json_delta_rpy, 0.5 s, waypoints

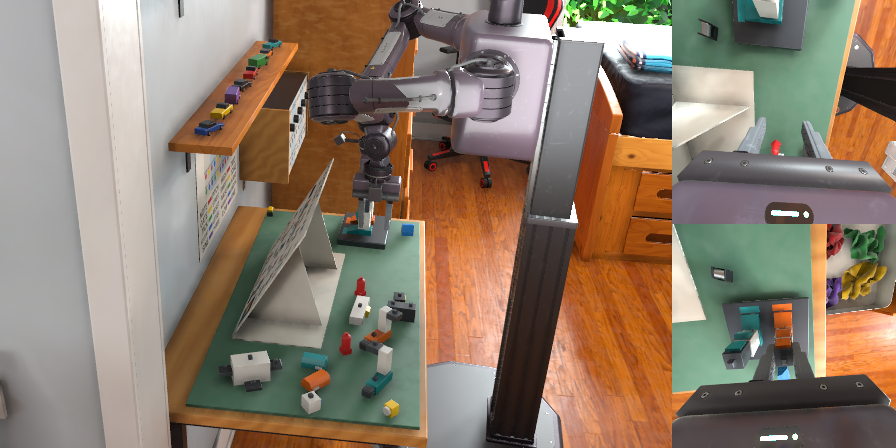R 348 -178 116, 0 0 -100, 6 -100 0, 23. L 297 49 140, 0 0 -100, -100 -5 0, 51. Base. Camera 95 1689 954, 16 -88 -45, -98 -20 4

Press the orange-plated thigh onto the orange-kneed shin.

{"right": {"position": {"x": 0.2, "y": -0.1, "z": 1.2}, "grip": 0.33}, "left": {"position": {"x": -2.0, "y": 52.8, "z": -19.0}, "rotation": {"roll": -0.1, "pitch": -0.2, "yaw": 21.6}, "grip": 0.88}, "base": {"forward": -0.2, "left": 0.0, "turn_left": 0.0}}
